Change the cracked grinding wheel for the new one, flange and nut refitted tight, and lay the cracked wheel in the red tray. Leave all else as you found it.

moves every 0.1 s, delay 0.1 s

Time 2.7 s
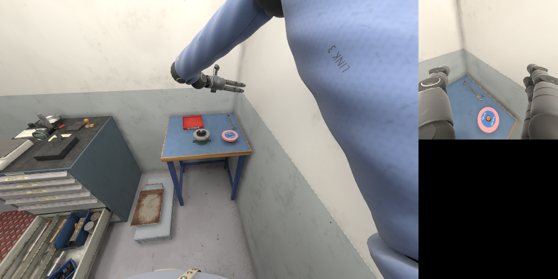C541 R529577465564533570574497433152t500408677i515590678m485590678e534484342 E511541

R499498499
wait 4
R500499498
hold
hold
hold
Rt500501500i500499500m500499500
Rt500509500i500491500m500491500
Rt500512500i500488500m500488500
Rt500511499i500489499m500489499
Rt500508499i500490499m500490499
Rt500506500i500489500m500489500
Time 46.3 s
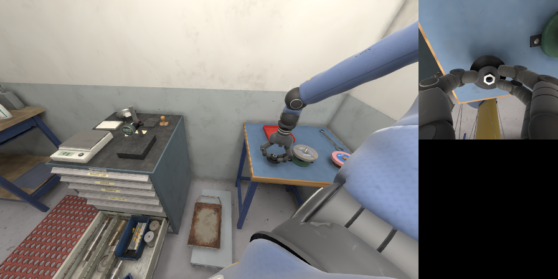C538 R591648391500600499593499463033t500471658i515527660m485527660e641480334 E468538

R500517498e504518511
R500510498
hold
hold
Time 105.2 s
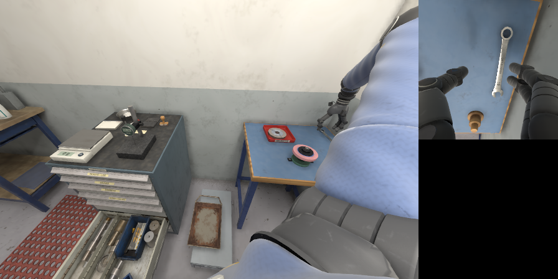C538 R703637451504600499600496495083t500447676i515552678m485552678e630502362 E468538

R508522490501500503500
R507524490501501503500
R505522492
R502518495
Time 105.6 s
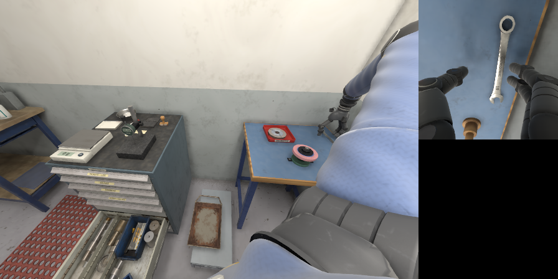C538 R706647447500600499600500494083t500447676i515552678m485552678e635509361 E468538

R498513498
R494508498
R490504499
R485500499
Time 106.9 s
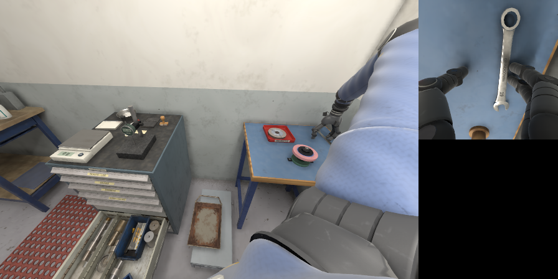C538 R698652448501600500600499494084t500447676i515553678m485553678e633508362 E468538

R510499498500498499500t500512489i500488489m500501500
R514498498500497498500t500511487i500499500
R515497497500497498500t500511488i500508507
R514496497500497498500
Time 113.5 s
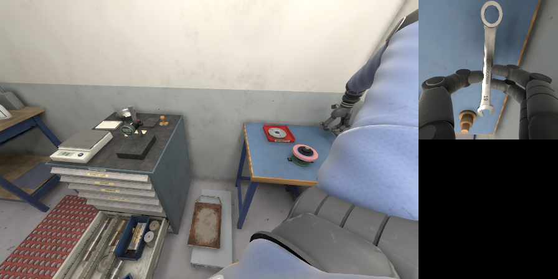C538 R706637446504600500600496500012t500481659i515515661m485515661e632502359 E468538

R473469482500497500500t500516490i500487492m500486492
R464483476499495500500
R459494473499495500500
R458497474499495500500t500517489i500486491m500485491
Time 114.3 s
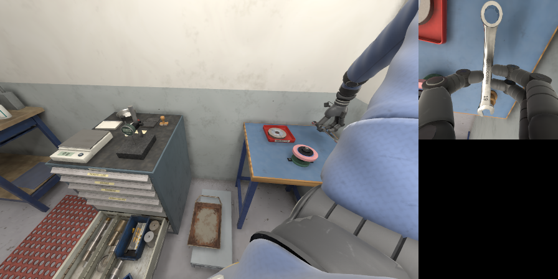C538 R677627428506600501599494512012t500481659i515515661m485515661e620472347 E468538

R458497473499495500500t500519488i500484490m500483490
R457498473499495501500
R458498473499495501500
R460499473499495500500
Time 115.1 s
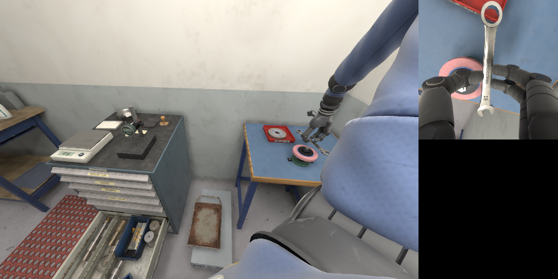C538 R647631409506600502597493524012t500481659i515515661m485515661e609456340 E468538

R500508499
hold
hold
hold
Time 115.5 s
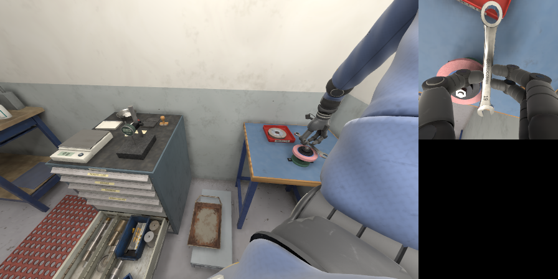C538 R646634409506600501597494525012t500481659i515515661m485515661e610459342 E468538

R499501498500500499500
R498505498
R498507498499500499500
R499504499
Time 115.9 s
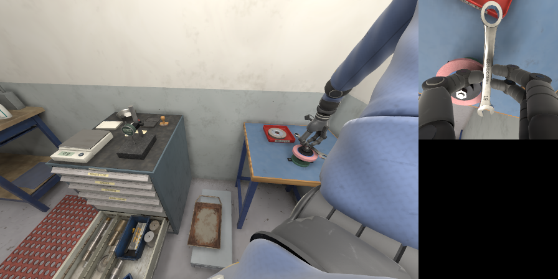C538 R646636409507600501597493525012t500481659i515515661m485515661e610459343 E468538

R499501499
hold
hold
hold
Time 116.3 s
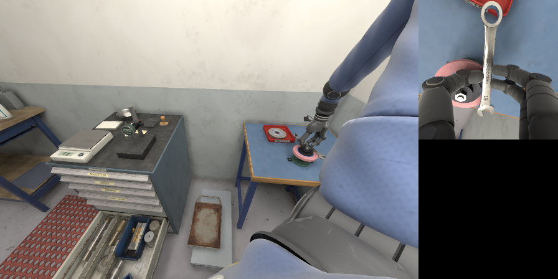C538 R646637409507600501597493525012t500481659i515515661m485515661e610460344 E468538

hold
hold
R500498499
R501499499
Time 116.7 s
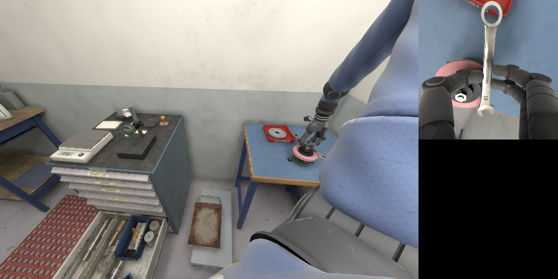C538 R646637409507600500597493525012t500481659i515515661m485515661e610460344 E468538

hold
hold
hold
hold
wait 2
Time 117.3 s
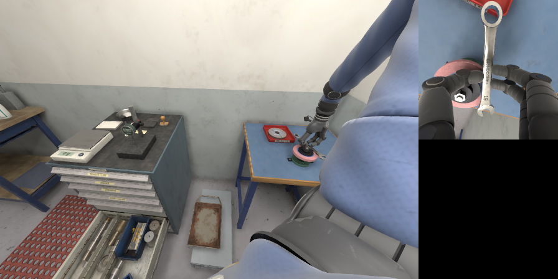C538 R646637409507600500597493525012t500481659i515515661m485515661e610461344 E468538

hold
hold
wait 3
R499499499t500514492i500487493m500487493
Rt500505498i500495498m500495498
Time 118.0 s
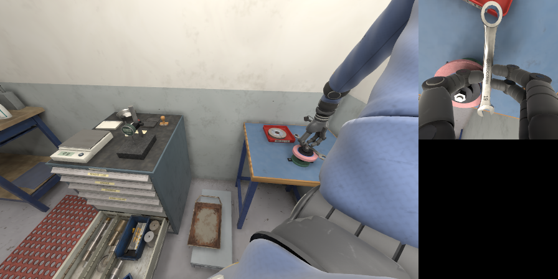C538 R646637409507600500597493525012t500481659i515515661m485515661e610461344 E468538

R499497499t500499500i500501500m500501500
Rt500497500i500502500m500502500
R499497505501500501500t500496500i500504500m500504500
R497497511500500502500t500493500i500509500m500509500
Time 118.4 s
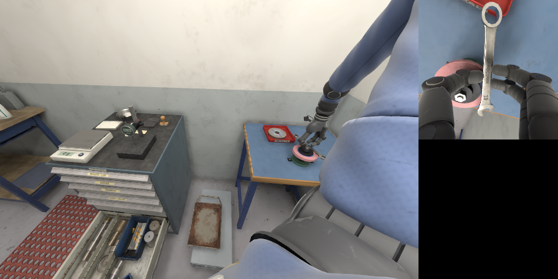C538 R646637409507600500597493525013t500480659i515515661m485515661e610460344 E468538

R497498515499500503500t500495499i500508499
R497499516499500504500t500498499m500505499
R497502513500500504500
R497504509
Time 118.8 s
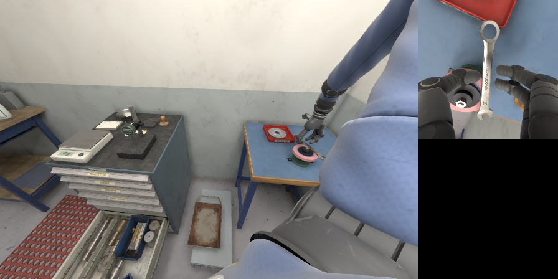C538 R645637415503600499597498525027t500474659i515524660m485523661e612463346 E468538

R498507504500500501500
R499507501
R500505499
hold
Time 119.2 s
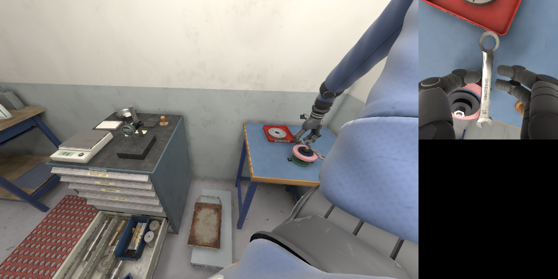C538 R644640418500600499597500525027t500474658i515524660m485524660e614467348 E468538

hold
hold
hold
R498498499502499501500t500506500i500496500m500496500
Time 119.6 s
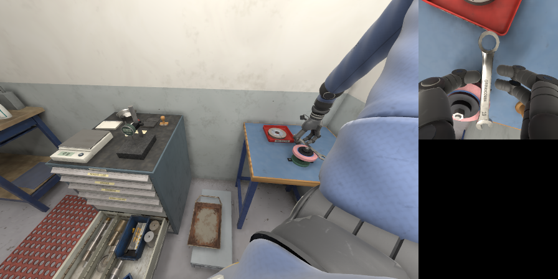C538 R644641418500600499597500525027t500474658i515524660m485524660e614467348 E468538

R498497499504499501500t500507500i500495500m500495500
Ri500495500m500495500
Rt500503500i500495500m500495500
R499499499t500497500i500499500m500495500
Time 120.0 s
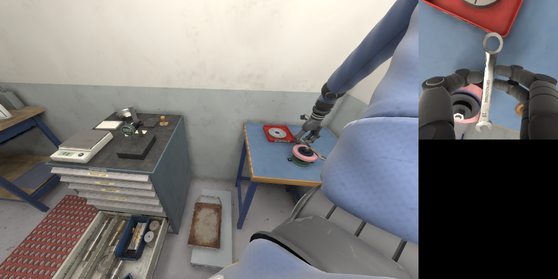C538 R643641418499600503597500526018t500480659i515520660m485520660e615466346 E468538

Rt500501498i500497498m500498498
Rt500509494i500492496m500493496
Rt500517490i500487493m500489493
Rt500517490i500487493m500488493
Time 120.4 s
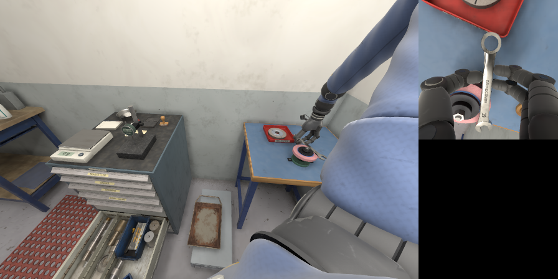C538 R643641418499600503597500526015t500480658i515518659m485517659e615466346 E468538

Rt500516491i500485493m500486493
Rt500516492
hold
Ri500486493
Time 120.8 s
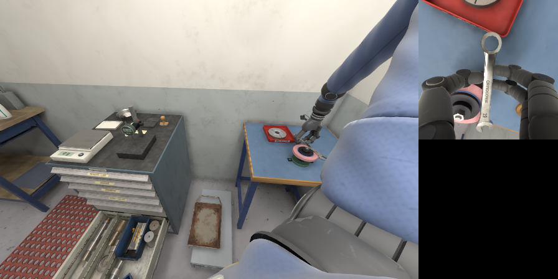C538 R643641418499600503597500526013t500482657i515517659m485517659e615466346 E468538

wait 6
R500491499
R500483499
R499477500
R498475504500502500500
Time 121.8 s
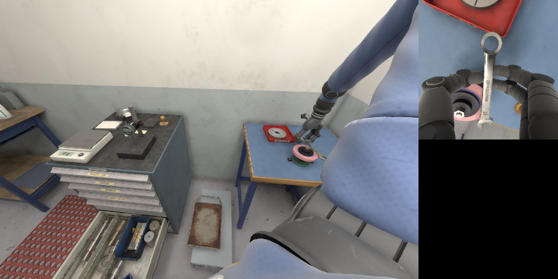C538 R643638418499600503597500526013t500482657i515517659m485517660e614464345 E468538

R496481517498506500500
R494488531497511500500
R493495538496513500500
R493497539497513499500
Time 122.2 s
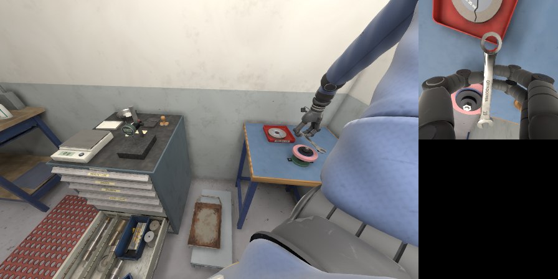C538 R642631425499600501598500518013t500482657i515517659m485517660e613464346 E468538

R488500531498511499500
R483502523498508499500
R482503512499504500500
R485503503
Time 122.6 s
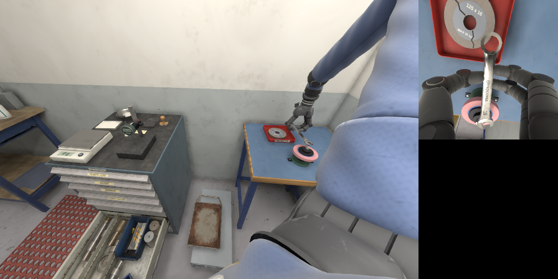C538 R637632438500600497600500502013t500482657i515517659m485517660e610470354 E468538

R491502498
hold
hold
hold
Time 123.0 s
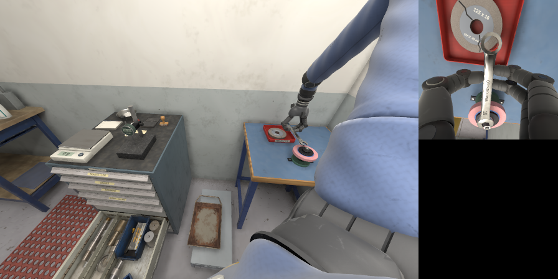C538 R633634440500600497600500501013t500482657i515517659m485517660e609471355 E468538

R499501497500500499500
R499505494501500498500
R500504491
R501499490
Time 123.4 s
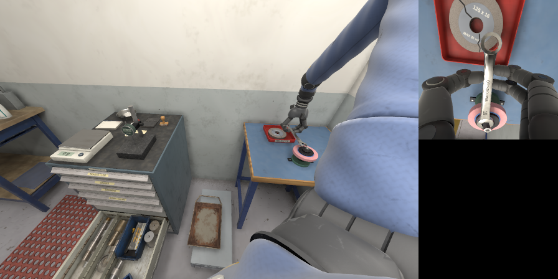C538 R633636438501600497600499501013t500482657i515517659m485517660e609471356 E468538

R502497489
R502497488m500485492
R503498489
R502498490
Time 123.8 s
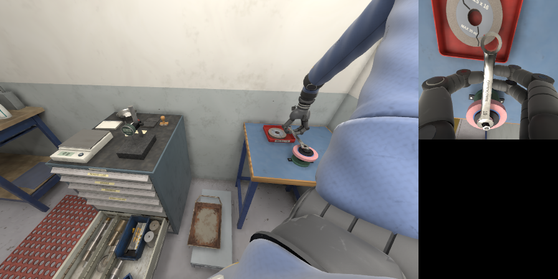C538 R634636435501600498600499501013t500482657i515517659m485517660e610470354 E468538

R501498493
hold
hold
hold
R504497498499504500500
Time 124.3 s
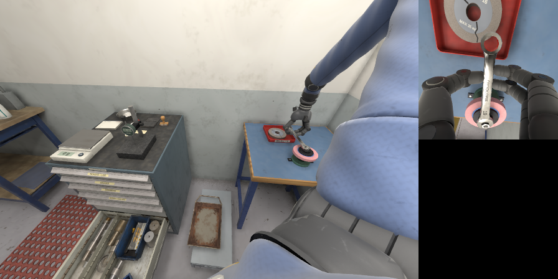C538 R635636433501600498600499501013t500482657i515517659m485517660e610469353 E468538

R510497498500508500500
R516498497500512500500
R520498496500515500500
R522498495500518500500
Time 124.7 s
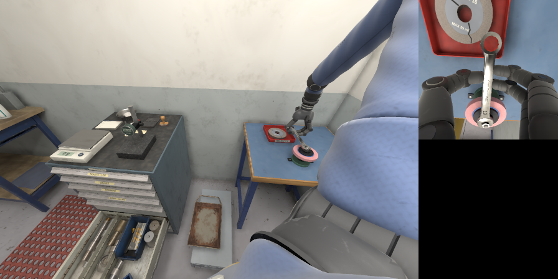C538 R639635433501600497600498491013t500482658i515517659m485517660e613470351 E468538

R521498493500518500500
R521498492500518500500
R521498491500517500500
R520498489500517500500
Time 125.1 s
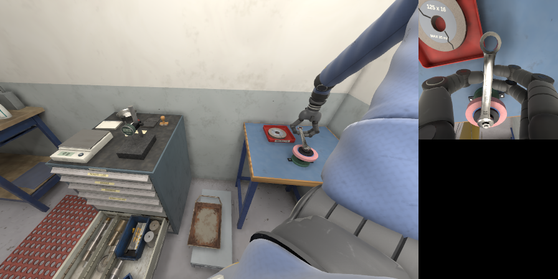C538 R647636431500600497594499466013t500481658i515517659m485517660e621473348 E468538

R519498488500518499500
R519498486499518499500
R519498485499518500500
R518498484500518500500
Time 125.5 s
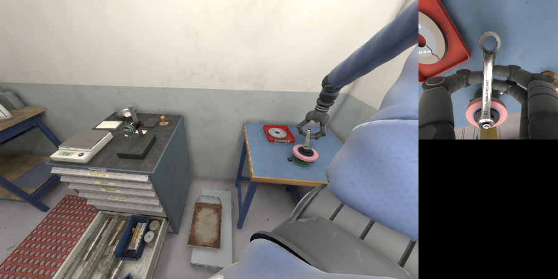C538 R656636427500600497582498443013t500481658i515516659m485517660e627474343 E468538

R517498483500517500500
R513498485500514500500
R509498488500511500500
R504498492i500488495m500485491
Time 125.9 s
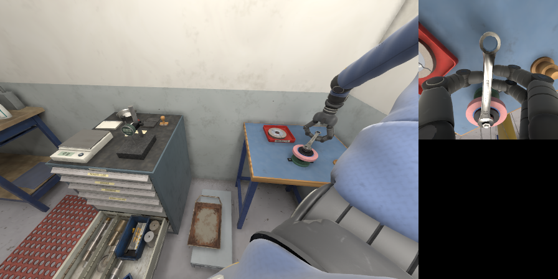C538 R662635422499600497567498426013t500481658i515516659m485517660e633476338 E468538

hold
hold
Ri500491503
hold
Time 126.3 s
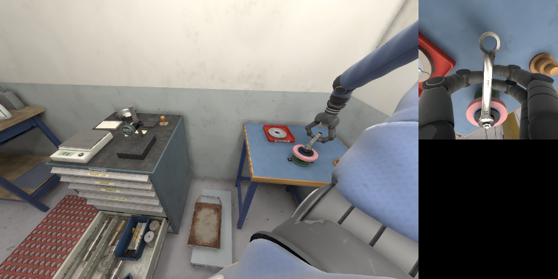C538 R663636420499600497563498423013t500481658i515516659m485517659e634476336 E468538

Ri500491502
Ri500491502
R500498497500501500500i500491502
Ri500491502
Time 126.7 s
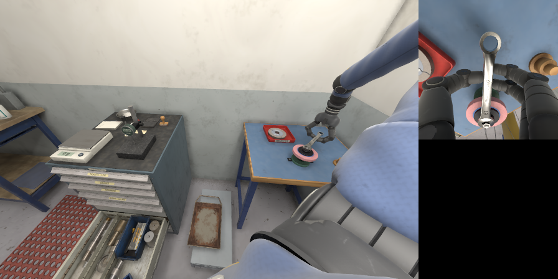C538 R663635420499600497563498423011t500482658i515514666m485517659e634476336 E468538

R500498497
hold
hold
Rt500508509i500491501m500491503
hold
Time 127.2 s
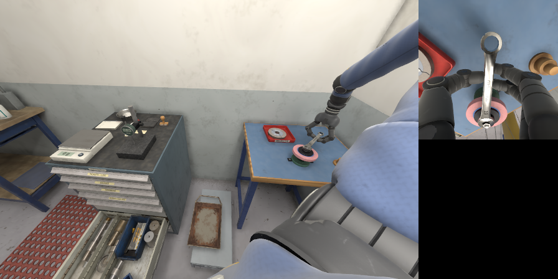C538 R663635420499600497563498422008t500483657i515508670m485518660e634476336 E468538

Rt500509506i500490501m500490501
Rt500509500i500487497m500493500
Rt500504503i500493497m500496501
R499498499i500496496m500495500
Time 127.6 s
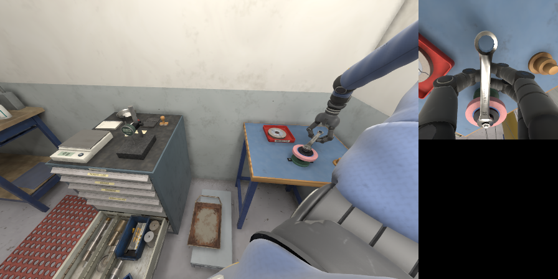C538 R664636420499600497563498422000t500488668i515500672m485510663e635476337 E468538

Ri500498496m500494500
Rm500494500
Ri500497497m500495500
Rm500495500
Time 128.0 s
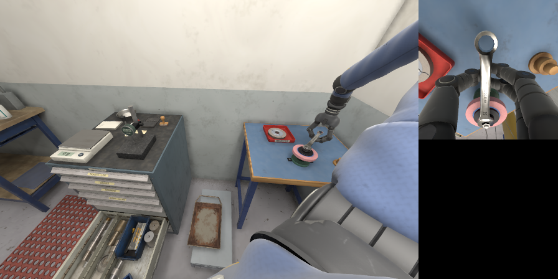C538 R663636420499600497563498422000t500490670i515502671m485506665e635476337 E468538

Rm500495500
Rm500494500
R500498499501500501500m500494500
R499499500507499505500t500502499e508503492
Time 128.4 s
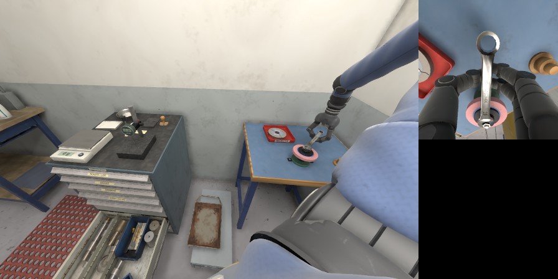C538 R663636420499600497563498422000t500489671i515501671m485502667e635476337 E468538

R498499500513499509500e514500481
R501498496515502510500
R504498494514505509500
R506500489512509507500t500504499
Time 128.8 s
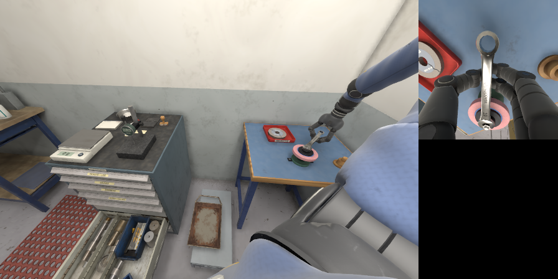C538 R663636420488599513561517423000t500488671i515501670m485500667e640474328 E468538

R509499486510513506500t500505502
R510499482508516504500t500506503
R511499479506518503500t500508502
R510498478504518502500t500508501m500499499
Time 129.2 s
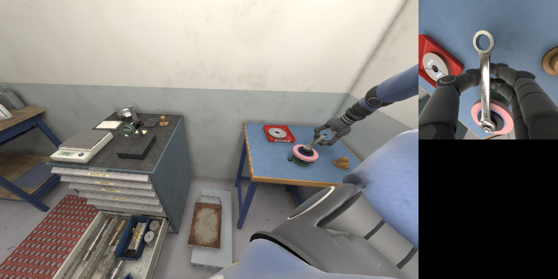C538 R666636416485595528544531416000t500485676i515499669m485499667e650476313 E468538

R509499477502517501500t500508500
R508499475501517500500t500508500
R507499475500517500500t500509500m500498499
R505498474500517500500m500496500
